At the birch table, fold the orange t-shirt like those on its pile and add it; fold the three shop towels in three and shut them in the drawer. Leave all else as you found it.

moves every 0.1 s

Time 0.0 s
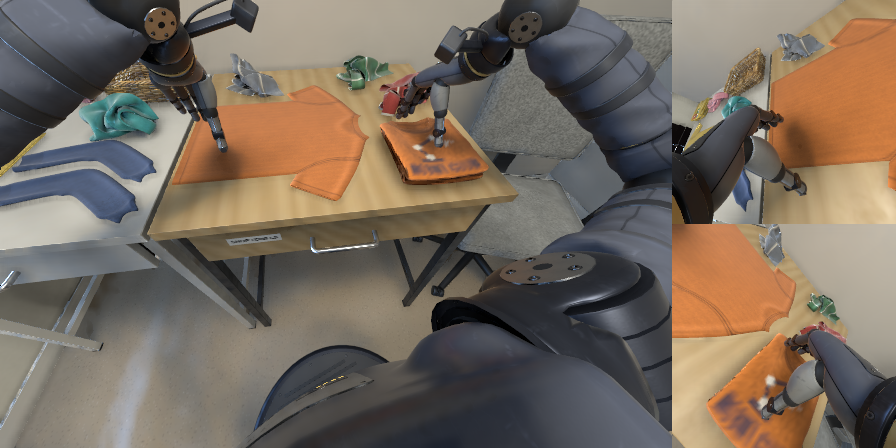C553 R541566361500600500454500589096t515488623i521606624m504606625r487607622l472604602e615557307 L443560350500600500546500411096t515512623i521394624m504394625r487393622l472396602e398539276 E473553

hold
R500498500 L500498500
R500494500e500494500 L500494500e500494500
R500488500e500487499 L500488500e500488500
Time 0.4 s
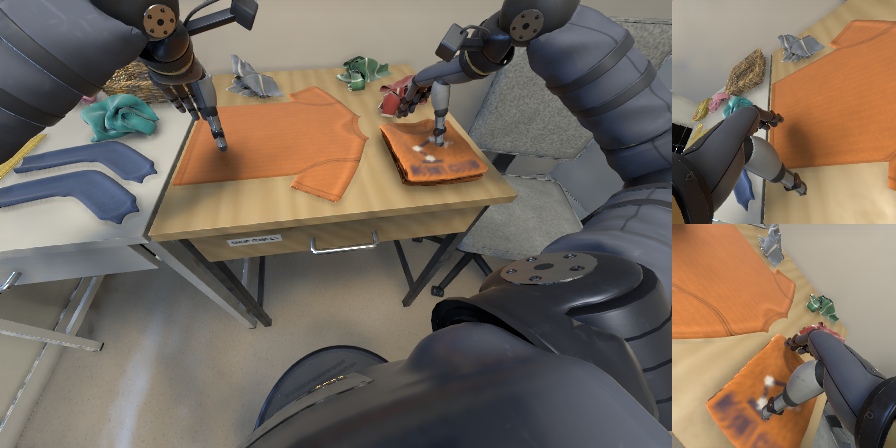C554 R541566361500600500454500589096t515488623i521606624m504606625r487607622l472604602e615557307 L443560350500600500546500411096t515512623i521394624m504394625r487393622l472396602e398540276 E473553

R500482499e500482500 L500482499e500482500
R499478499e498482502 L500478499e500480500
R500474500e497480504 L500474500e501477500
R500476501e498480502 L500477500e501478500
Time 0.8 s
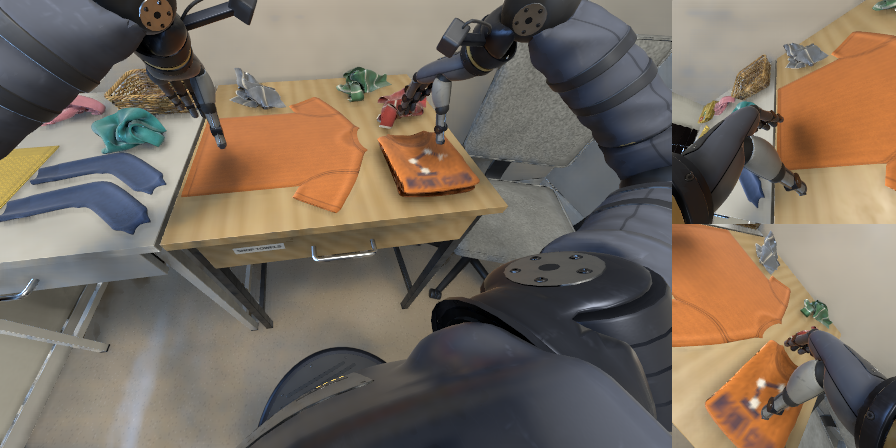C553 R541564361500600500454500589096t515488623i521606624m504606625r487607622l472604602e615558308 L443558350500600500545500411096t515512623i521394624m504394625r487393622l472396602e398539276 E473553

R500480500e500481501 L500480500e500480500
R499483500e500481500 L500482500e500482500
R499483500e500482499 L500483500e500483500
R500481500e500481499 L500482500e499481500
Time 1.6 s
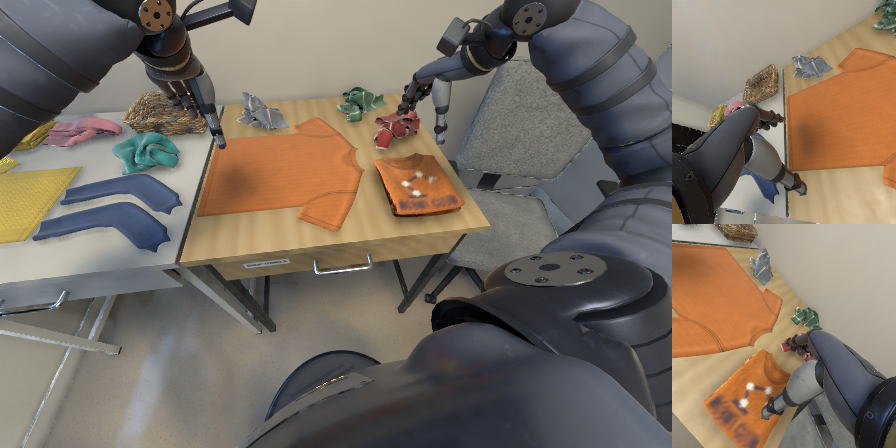C553 R541564361500600500454500589096t515488623i521606624m504606625r487607622l472604602e614558308 L443559350500600500546500411096t515512623i521394624m504394625r487393622l472396602e398539276 E473553

R500480500e500480500 L500479500e500480500
R500481500e500480499 L500481500e500481500
R500480500e500479500 L500481500e500480500
R499480500e500480500 L500481500e500480500
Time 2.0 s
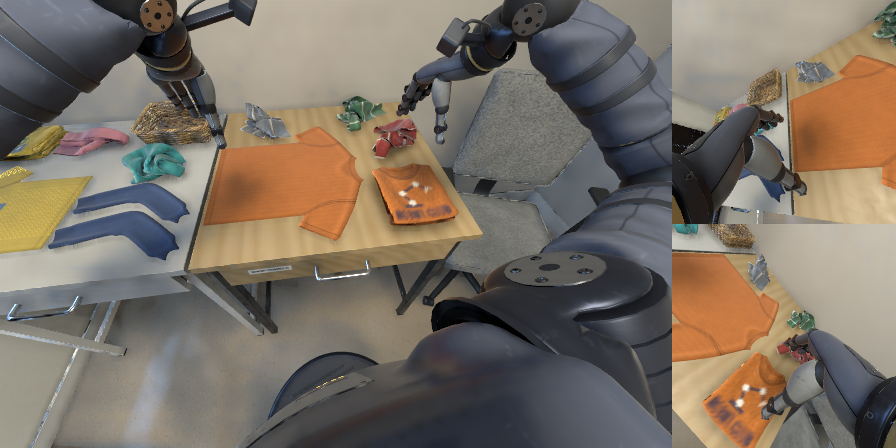C553 R541564361500600500454500589096t515488623i521606624m504606625r487607622l472604602e614558308 L443559350500600500546500411096t515512623i521394624m504394625r487393622l472396602e398539276 E473553

R500481500e501480499 L500481500e500481500
R500484499e502481498 L500484500e499483500
R500489499e502483497 L500489500e499487500
Re502490497 L500495499
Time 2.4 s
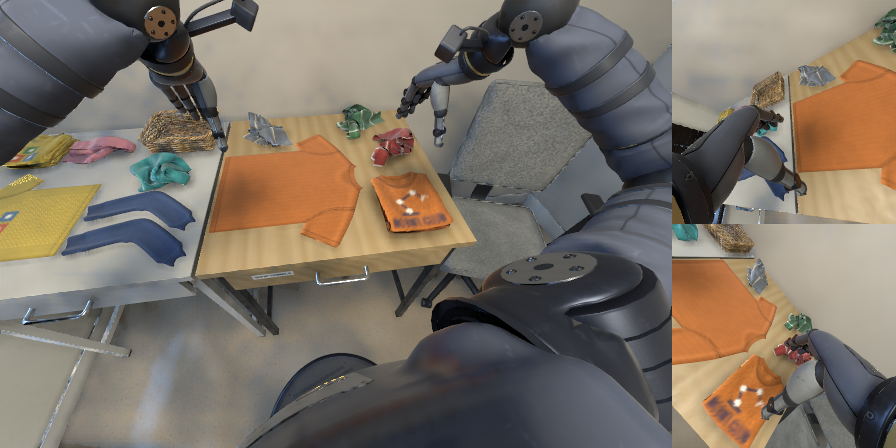C553 R541566361500600500454500589096t515488623i521606624m504606625r487607622l472604602e615557307 L443560350500600500545500411096t515512623i521394624m504394625r487393622l472396602e398539276 E473553

R500499500
hold
hold
L500499500
hold
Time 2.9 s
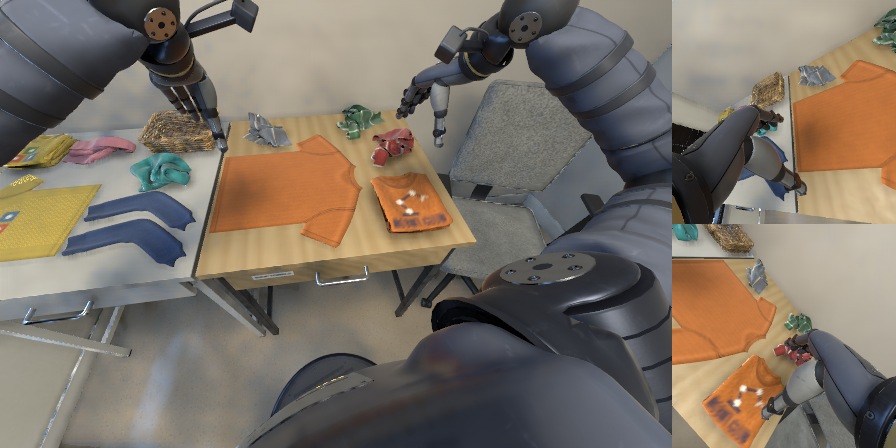C553 R541566361500600500454500589096t515488623i521606624m504606625r487607622l472604602e615556307 L443560350500600500546500411096t515512623i521394624m504394625r487393622l472396602e398539276 E473553

B504500493
B513500478
B523499461
R501502504 L501502504 B531499447
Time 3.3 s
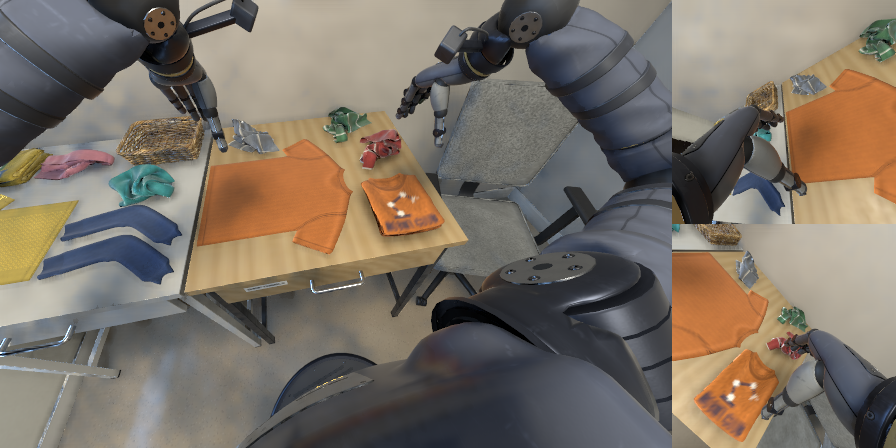C553 R541566361500600500454500589096t515488623i521606624m504606625r487607622l472604602e614557308 L443560350500600500545500411096t515512623i521394624m504394625r487393622l472396602e398539273 E473553

R502502503 L502501504 B536498440
B537498436
B535498440
B530498449
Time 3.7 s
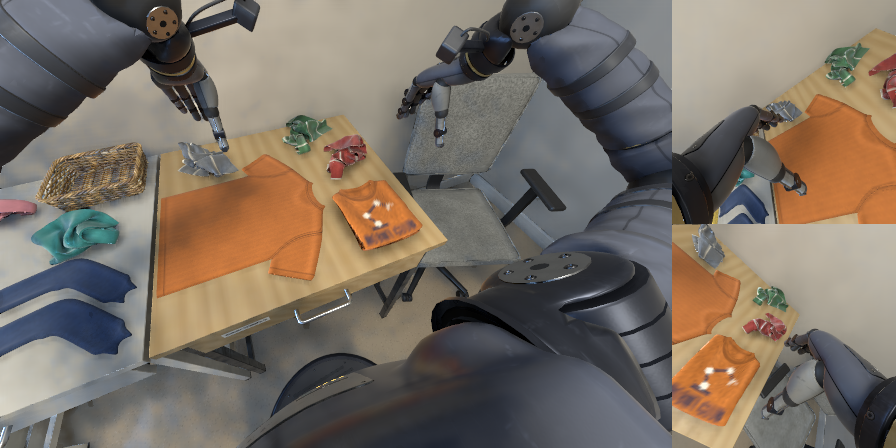C554 R542566361500600500454500589096t515488623i521606624m504606625r487607622l472604602e615556307 L444560350500600500545500411096t515512623i521394624m504394625r487393622l472396602e398539272 E473553

B523499462
B513499479
R499498498 L498499497
R498498497
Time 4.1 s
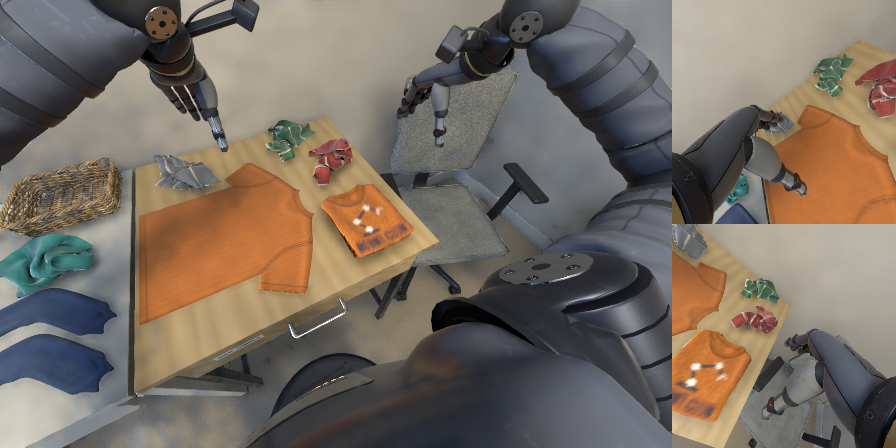C554 R541566361500600500454500589096t515488623i521606624m504606625r487607622l472604602e615556306 L443560350500600500546500411096t515512623i521394624m504394625r487393622l472396602e398539276 E473553

R499498497
hold
hold
hold
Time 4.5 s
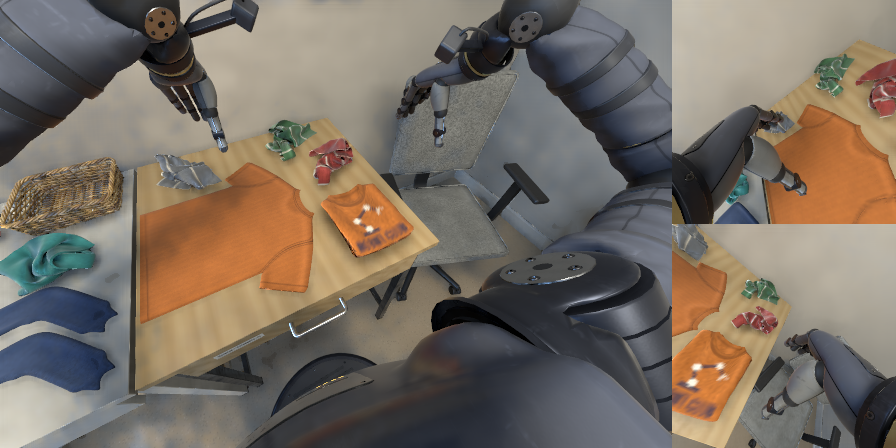C554 R541566361500600500454500589096t515488623i521606624m504606625r487607622l472604602e615556306 L443561350500600500545500411096t515512623i521394624m504394625r487393622l472396602e398539276 E473553

hold
hold
hold
hold
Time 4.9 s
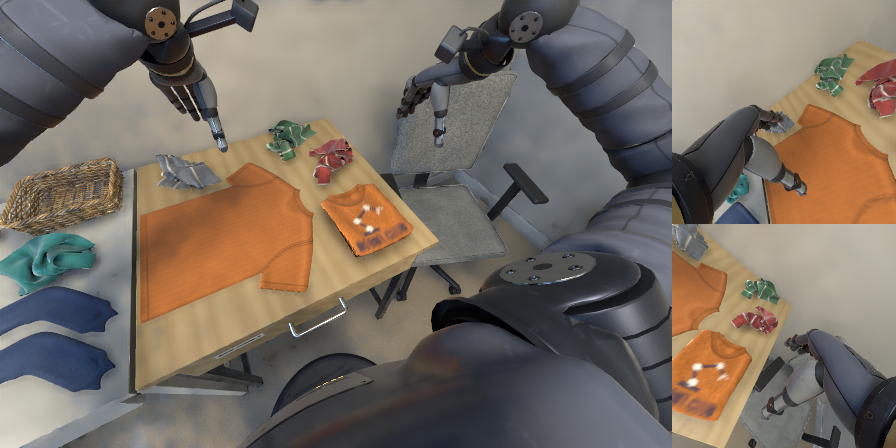C553 R541566361500600500454500589096t515488623i521606624m504606625r487607622l472604602e615556307 L443560350500600500545500411096t515512623i521394624m504394625r487393622l472396602e398539276 E473553

B500500500 E507500
E529499
E559497
E584496
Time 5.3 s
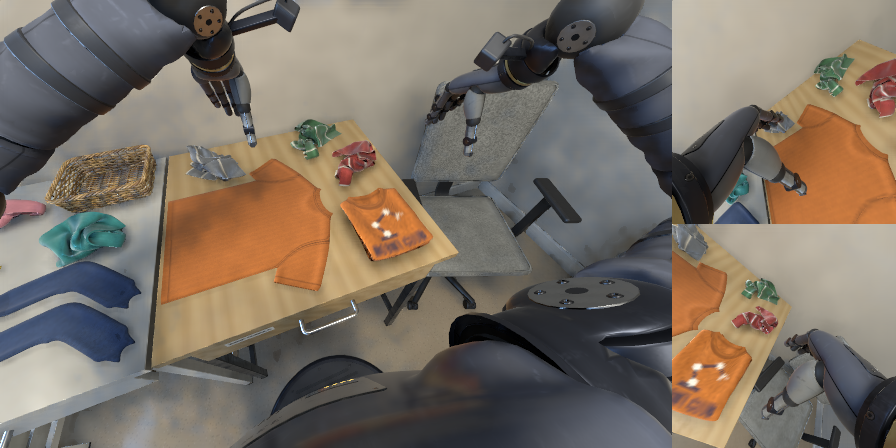C553 R561566353500600500468500595096t515488623i521606624m504606625r487607622l472604602e626556288 L462560357500600500531500405096t515512623i521394624m504394625r487393622l472396602e406539291 E482553

E591496
E576496
E547498
hold
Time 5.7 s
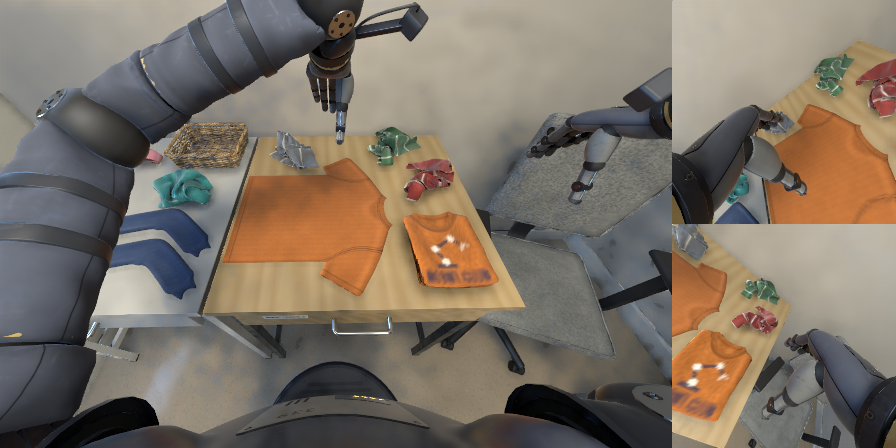C552 R594566328500600500499500600096t515488623i521606624m504606625r487607622l472604602e637556247 L502561362500600500501500400096t515512623i521394624m504394625r487393622l472396602e428539316 E499552

hold
hold
hold
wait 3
R498501500500500501500
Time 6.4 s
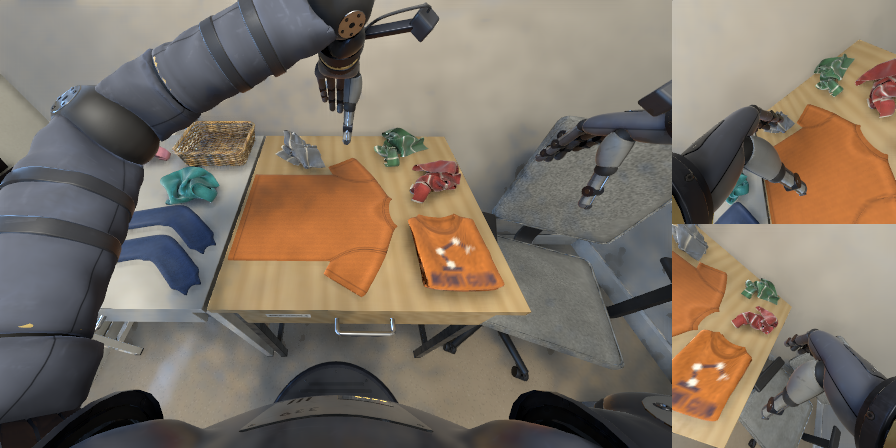C552 R596566327500600500500500600096t515488623i521606624m504606625r487607622l472604602e637556244 L504561362500600500500500400096t515512623i521394624m504394625r487393622l472396602e430539317 E500552

R494503500499500503500
R490505500498499505500e500502502
R485507501498499508500e500502501
R480509500497499511500e500504501
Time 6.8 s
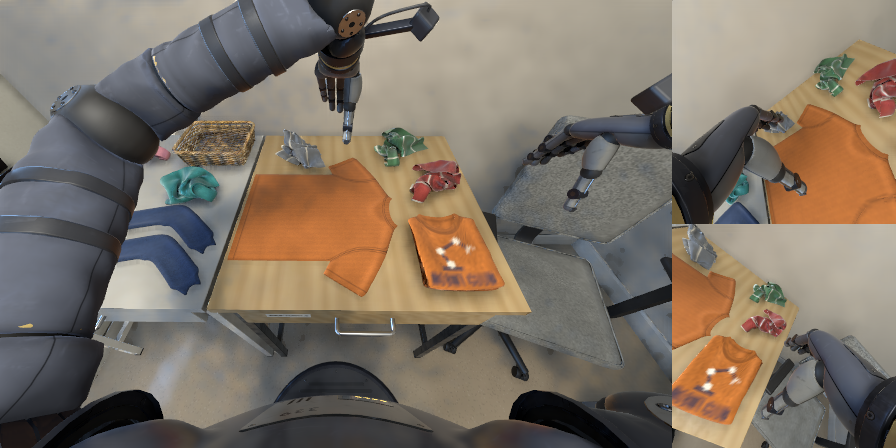C552 R590569327490599497499503600096t515488623i521606624m504606625r487607622l472604602e637557245 L504561362500600500500500400096t515512623i521394624m504394625r487393622l472396602e430539317 E500552

R475510499496498514500e499506503
R471511499495499517500e499507503
R466512498493500520500e499507503
R462511496491500522500e499508504
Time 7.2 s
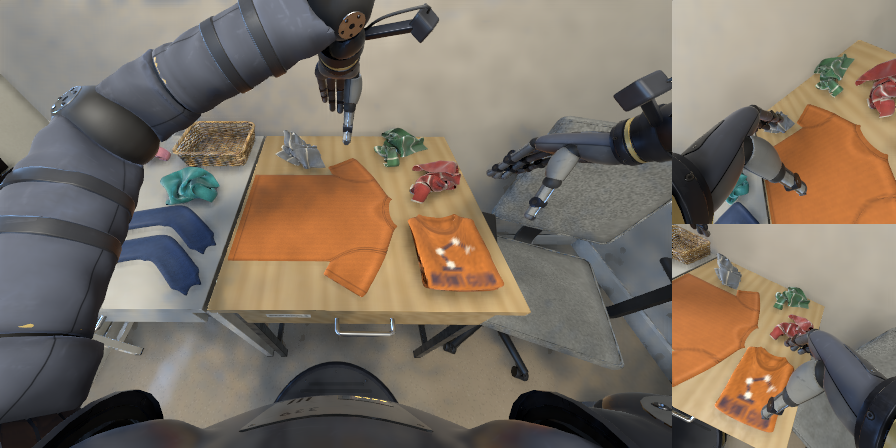C552 R575574325463592488496512599096t515488623i521606624m504606625r487607622l472604602e636560247 L504561362500600500500500400096t515512623i521394624m504394625r487393622l472396602e430539317 E500552

R459508494490500524500e498509505
R457506493487502527500e498511505
R456503492484503530500e498511504
R455499492481504532500e497512506
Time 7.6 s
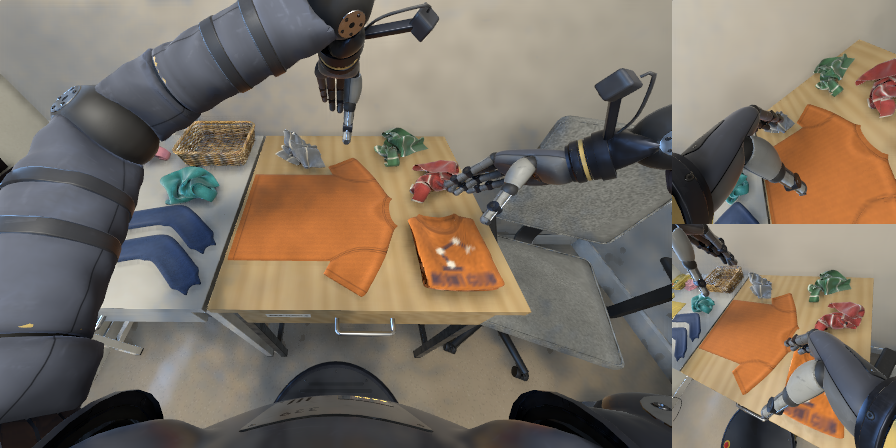C552 R554575322428564472490530595096t515488623i521606624m504606625r487607622l472604602e635565249 L504561362500600500500500400096t515512623i521394624m504394625r487393622l472396602e430539317 E500552

R456494492478505533500e497513505
R458490493474506534500e496514506
R461488495469508534500e495514507
R466486499465509535500e495515506
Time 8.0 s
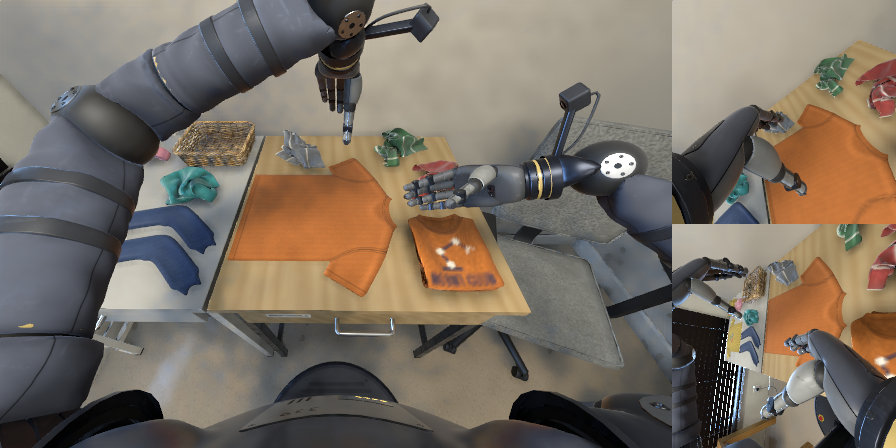C552 R535568319406505466475559577096t515488623i521606624m504606625r487607622l472604602e633571252 L504561362500600500500500400096t515512623i521394624m504394625r487393622l472396602e430539317 E500552

R471486504461509535500e494517506
R476488511456509535500e493518507
R481493517452510534500e493517506
R485502522447510533500e492518506
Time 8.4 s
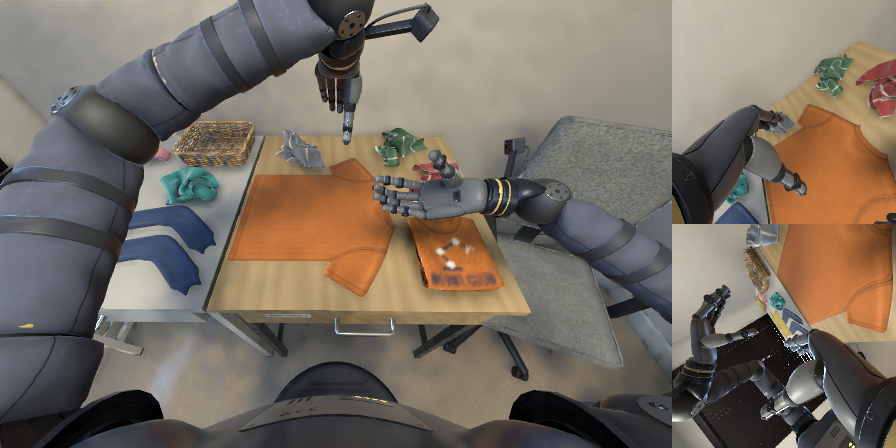C552 R526562326418442500445577532096t515488623i521606624m504606625r487607622l472604602e630579255 L504561362500600500500500400096t515512623i521394624m504394625r487393622l472396602e430539317 E500552

R486511526443509532500e490519508
R486521528438507531500e489519510
R483530526435505529500e488517513
R478536521435503527500e487515516
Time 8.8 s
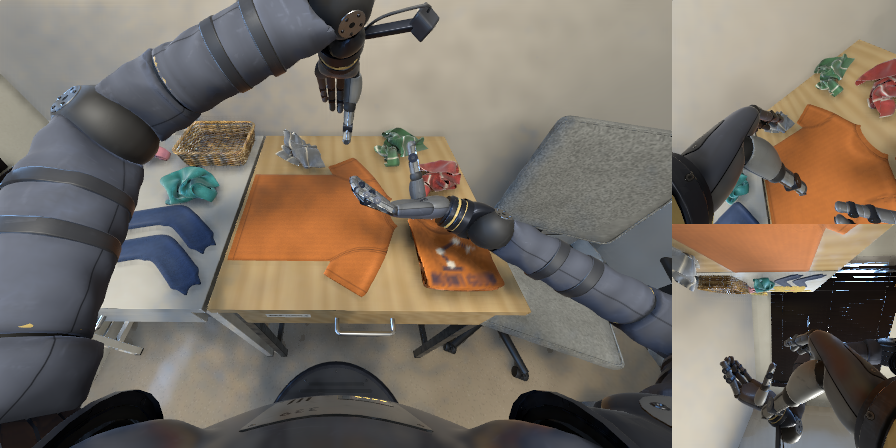C552 R520572341452446568414545475096t515488623i521606624m504606625r487607622l472604602e625587260 L504561362500600500500500400096t515512623i521394624m504394625r487393622l472396602e430539317 E500552

R473535513439501524500
R469530506443499521500
R466523500447498519500
R464517494451497517500
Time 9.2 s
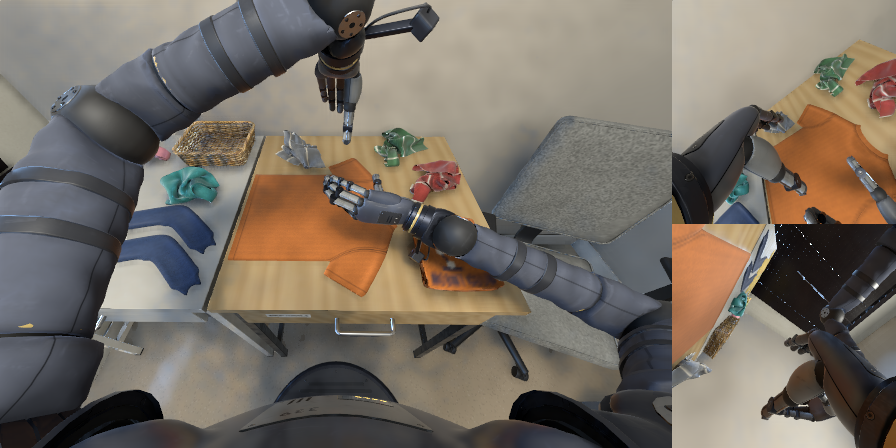C552 R506587344459504591410484460096t515488623i521606624m504606625r487607622l472604602e618592270 L504561362500600500500500400096t515512623i521394624m504394625r487393622l472396602e430539317 E500552

R464512489454497514500e484496530
R464508486457497512500e484490533
R465505483458498510500e483487533
R467504479459499508500e482485531
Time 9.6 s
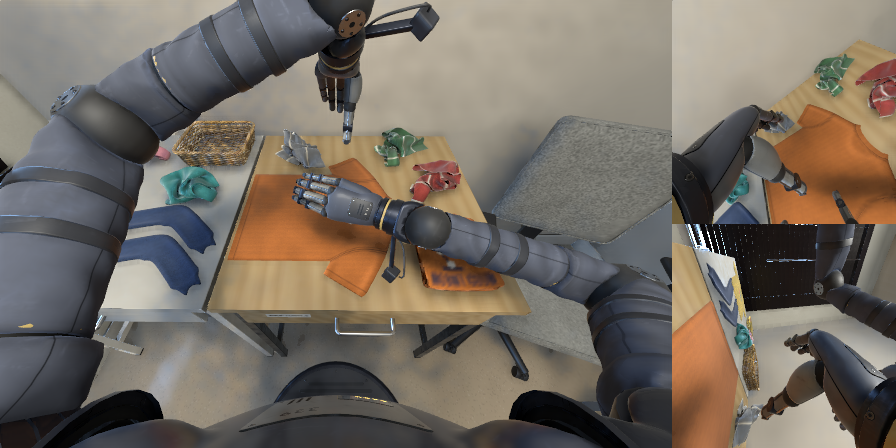C552 R490593336452552570417447482096t515488623i521606624m504606625r487607622l472604602e610590284 L504561362500600500500500400096t515512623i521394624m504394625r487393622l472396602e430539317 E500552

R470505476460500506500e482482530
R473506474461502503500e481480529
R477507474462504500500e480478528
R480508473464506498500e480475527
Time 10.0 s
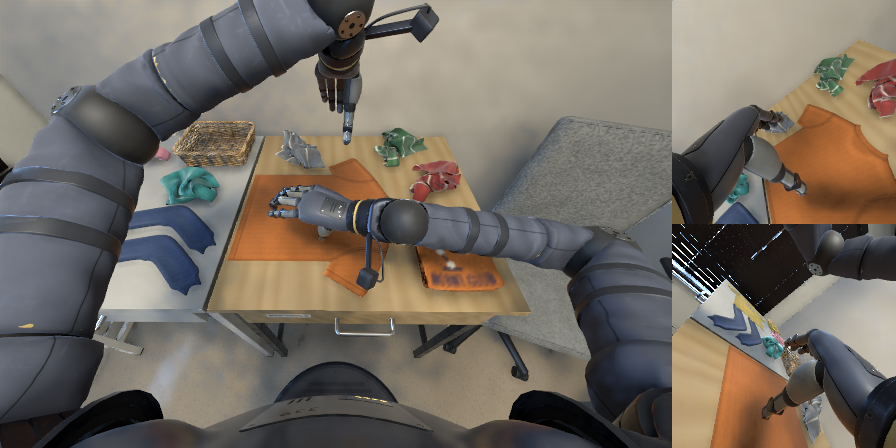C552 R478597323452582532419445519096t515488623i521606624m504606625r487607622l472604602e602581297 L504561362500600500500500400096t515512623i521394624m504394625r487393622l472396602e430539317 E500552

R485509473466508496500e481474524
R490509475469510493500e481472522
R494511477471513491500e480470521
R498512479474515490500e480470518
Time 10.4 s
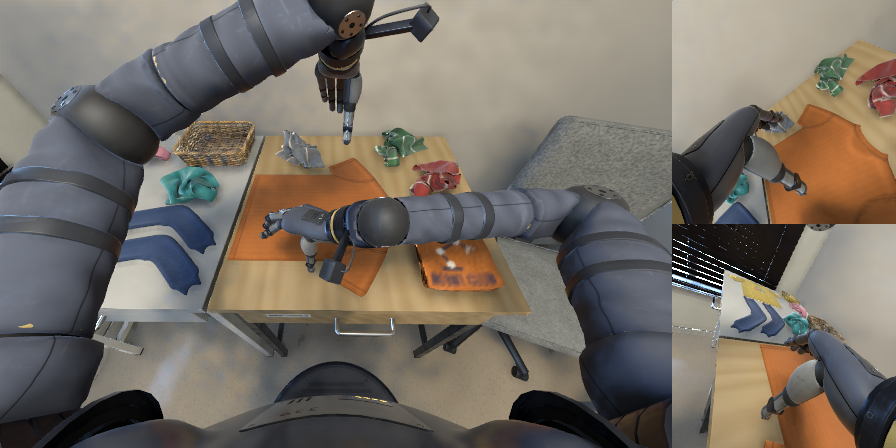C552 R475603311464593498421471554096t515488623i521606624m504606625r487607622l472604602e593569307 L504561362500600500500500400096t515512623i521394624m504394625r487393622l472396602e430539317 E500552

R502512482477517490500e481469515
R506512486480518489500e482468513
R509512489483519488500e482469511
R512511491486521488500e481470509
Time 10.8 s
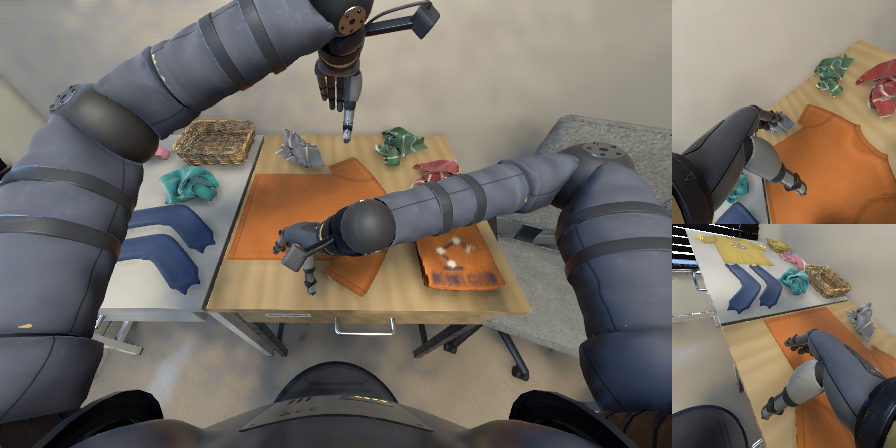C552 R478608304476595478439503579096t515488623i521606624m504606625r487607622l472604602e585555313 L504560362500600500500500400096t515512623i521394624m504394625r487393622l472396602e430539317 E500552

R514510494489522488500e483469507
R516509498492521488500e483470505
R518508500495521489500e484472503
R519506502497522489500e484474502
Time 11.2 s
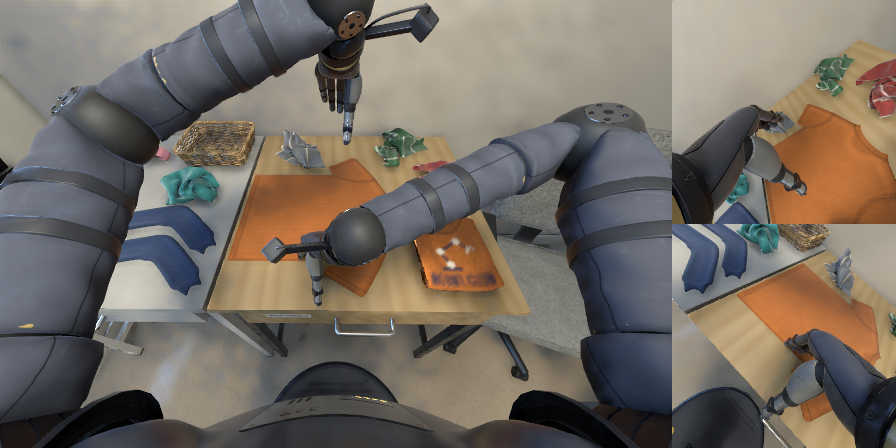C552 R487613303485595474471520593096t515488623i521606624m504606625r487607622l472604602e578543315 L504561362500600500500500400096t515512623i521394624m504394625r487393622l472396602e430539317 E500552

R520505504499521490500e483476500
R520503505501519491500e486477499
R519501506502518492500e488480499
R519500506503517493500e488481498
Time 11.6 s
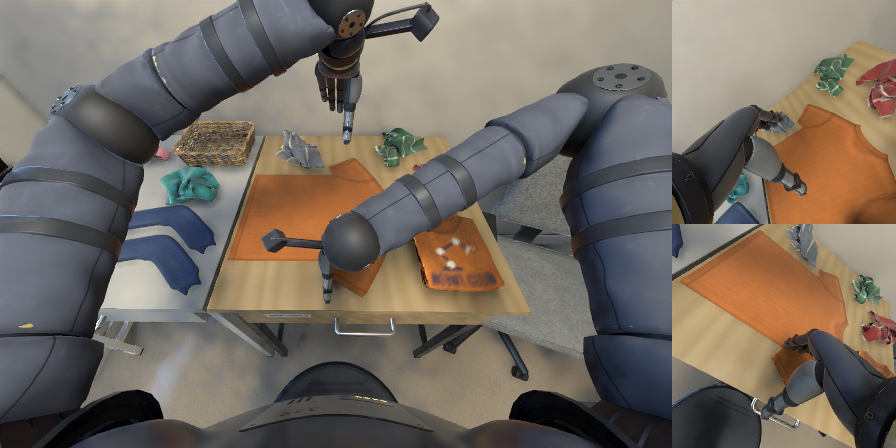C552 R496614306490597480502521598096t515488623i521606624m504606625r487607622l472604602e572534315 L504561362500600500500500400096t515512623i521394624m504394625r487393622l472396602e430539317 E500552

R518499507504516493500e489481498
R516498506505514494500e487483497
R515497506505512495500e490486497
R513497505504510496500e493489497
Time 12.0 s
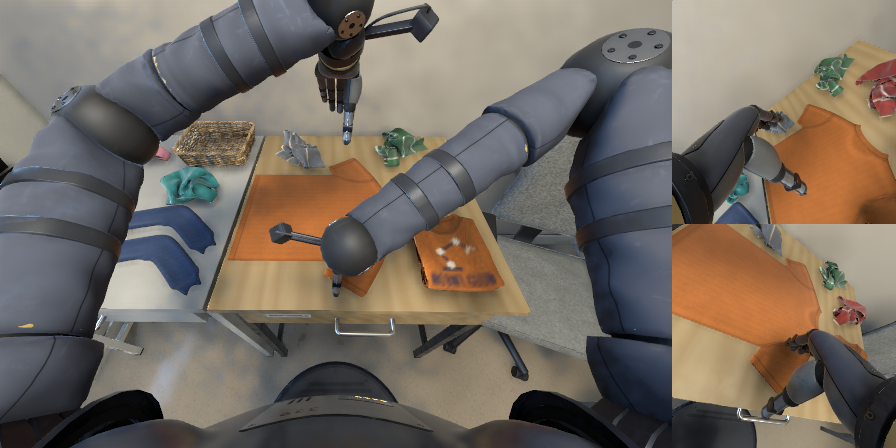C552 R503613309495599488524513596096t515488623i521606624m504606625r487607622l472604602e568526314 L504561362500600500500500400096t515512623i521394624m504394625r487393622l472396602e430539317 E500552

R511498504503509497500e495492498
R509498503503507497500e494493498
R506498503503505498500e495493498
R504499502502503498500
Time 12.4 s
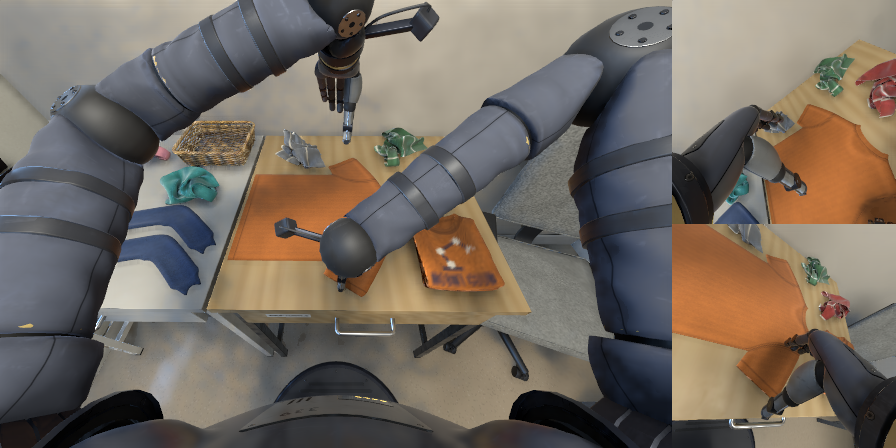C552 R507612311497600493534507594096t515488623i521606624m504606625r487607622l472604602e565522313 L504561362500600500500500400096t515512623i521394624m504394625r487393622l472396602e430539317 E500552

hold
hold
R500499500
L501501499500500499500
L503502498499500497500
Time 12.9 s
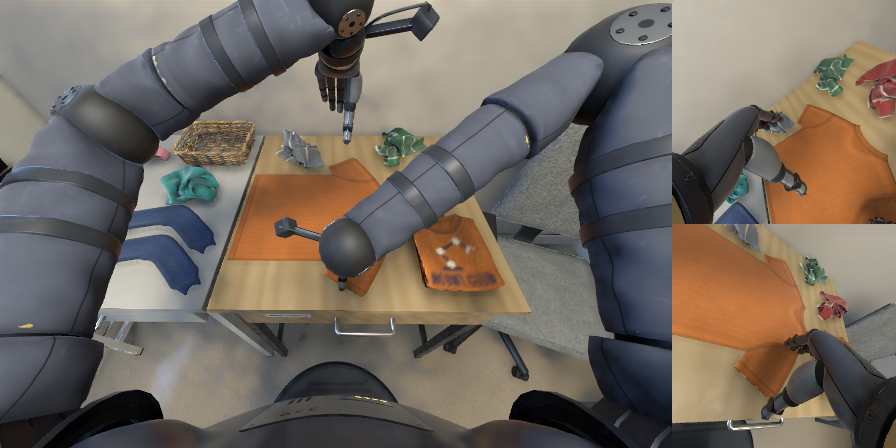C552 R507612311498600493535507594096t515488623i521606624m504606625r487607622l472604602e565522312 L504561362501600500500500400096t515512623i521394624m504394625r487393622l472396602e430539317 E500552

L505504497497500494500e497502500
L509506495495500490500e492503499
L512507492494500486500e491505499
L515507489492499483500e490508499
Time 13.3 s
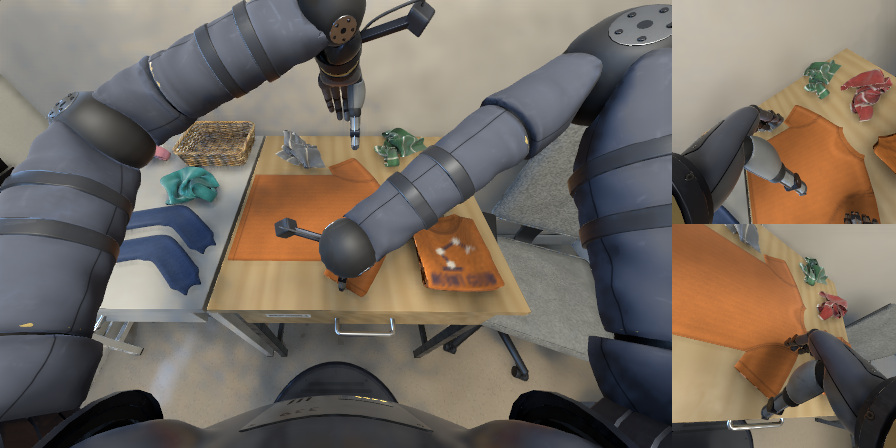C552 R507612311498600493535507594096t515488623i521606624m504606625r487607622l472604602e565522312 L508563359515599493499493400096t515512623i521394624m504394625r487393622l472396602e427541317 E500552

L517506486489498480500e489510499
L520504483486497476500e486512498
L521501480483496473500e484513497
L521497477479495471500e482515496
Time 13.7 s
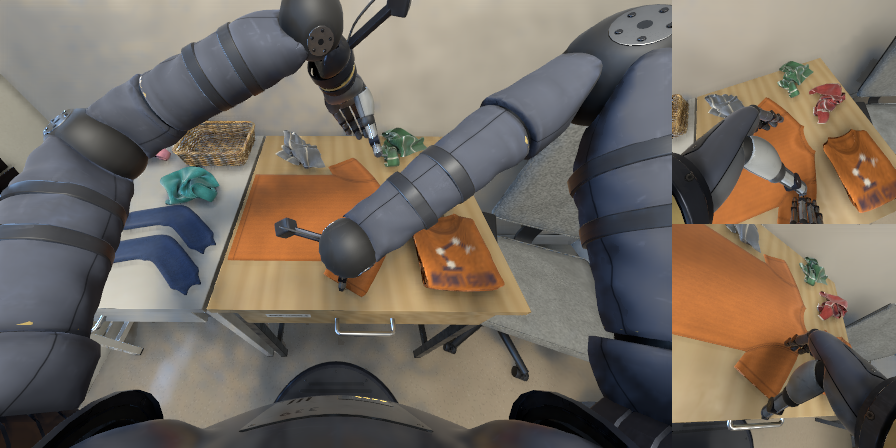C552 R507612311498600493535507594096t515488623i521606624m504606625r487607622l472604602e565522312 L518565351549584475498473404096t515512623i521394624m504394625r487393622l472396602e421546316 E500552

L519491476475493468500e481515495
L517484475471491467500e479516494
L513477476467489466500e478518492
L507470480462488465500e478517491
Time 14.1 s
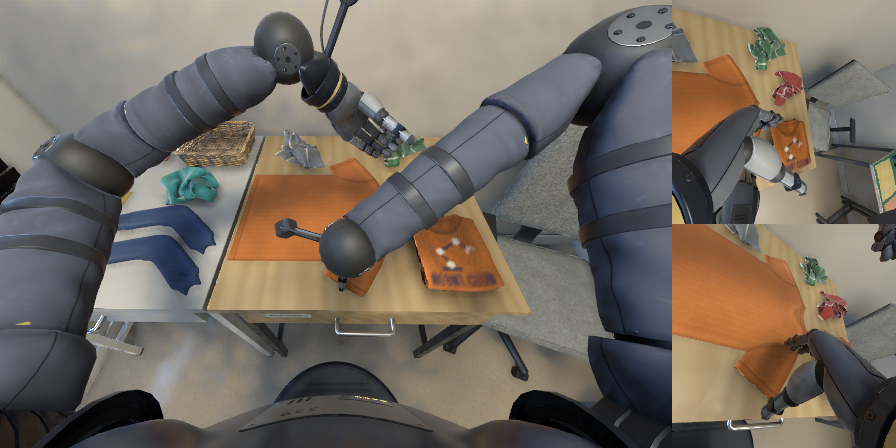C552 R507612311498600493535507594096t515488623i521606624m504606625r487607622l472604602e565522313 L528556339584534459487438423096t515512623i521394624m504394625r487393622l472396602e413554313 E500552

L500465486458487465500e477519489
L493462494454487465500e478520488
L485461502450487465500e477519486
L476465511446487466500e476518484
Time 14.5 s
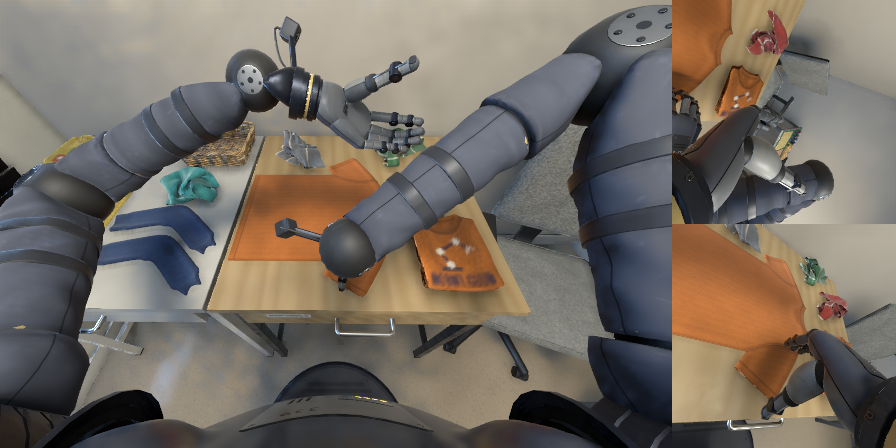C552 R507612311498600493535507594096t515488623i521606624m504606625r487607622l472604602e565522313 L525537337590461480457414472096t515512623i521394624m504394625r487393622l472396602e403561308 E500552

L468471520444488466500e475517482
L461479527443488465500e477518481
L455490532441488466500
L451504535441489466500
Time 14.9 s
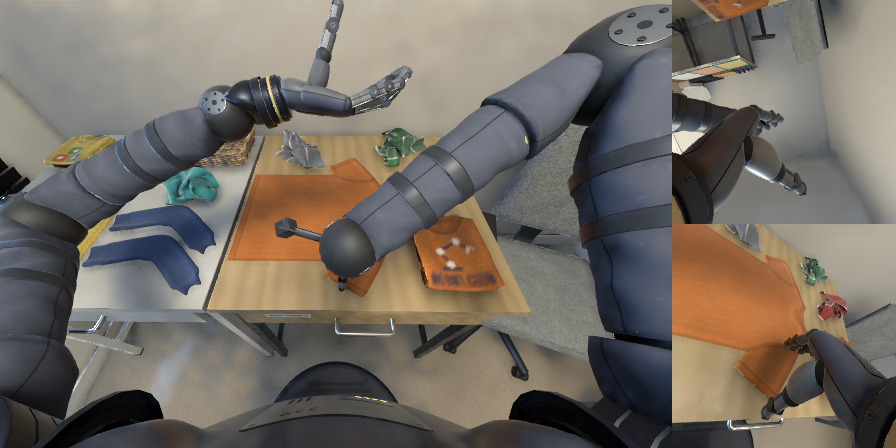C552 R507612311498600493535507594096t515488623i521606624m504606625r487607622l472604602e565522312 L507526351557433548418449526096t515512623i521394624m504394625r487393622l472396602e392567300 E500552

L449517534442488466500
L449530531443487466500
L450542526444487467500
L451551518447485468500e482508477
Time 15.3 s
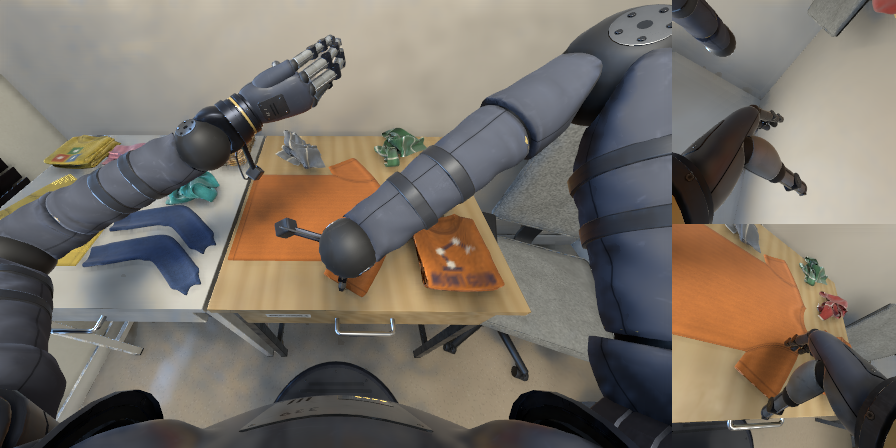C552 R507612311498600493535507594096t515488623i521606624m504606625r487607622l472604602e565522313 L483541367518483597405523522096t515512623i521394624m504394625r487393622l472396602e383572290 E500552

L453556509450483469500e483505477
L456560499452482471500e485502478
L460561490455480474500e485500479
L463560482458479477500
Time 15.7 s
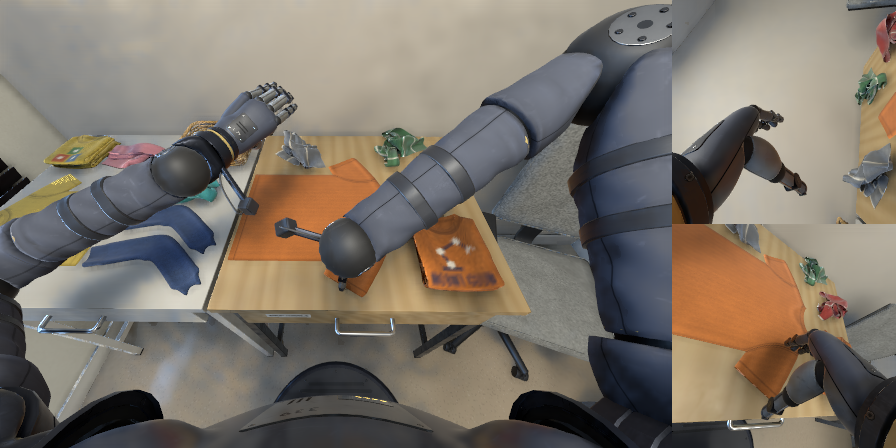C552 R507612311498600493535507594096t515488623i521606624m504606625r487607622l472604602e565522312 L463570367499551586427558465096t515512623i521394624m504394625r487393622l472396602e375573280 E500552

L466557475461479480500
L470552470465479483500
L473545466469479487500
L477540465472480490500
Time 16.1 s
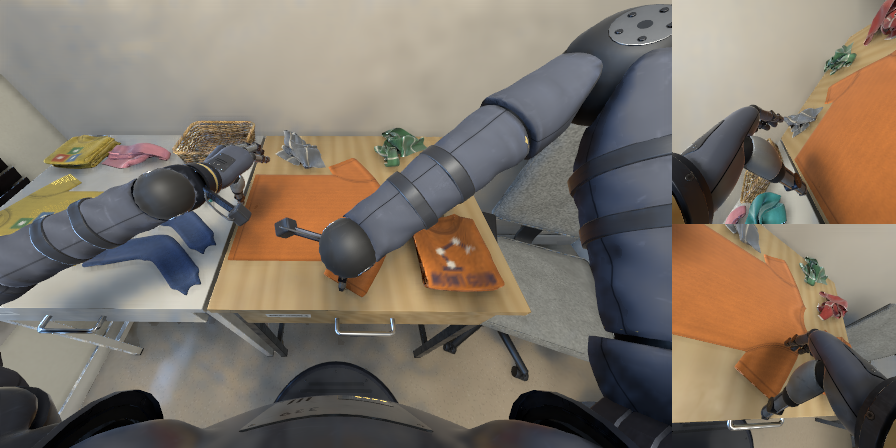C552 R507612311498600493535507594096t515488623i521606624m504606625r487607622l472604602e565522312 L448595352497589546461541417096t515512623i521394624m504394625r487393622l472396602e370573271 E500552

L480534466475481492500
L482527468478483494500
L485521471482486496500
L488516475486489498500
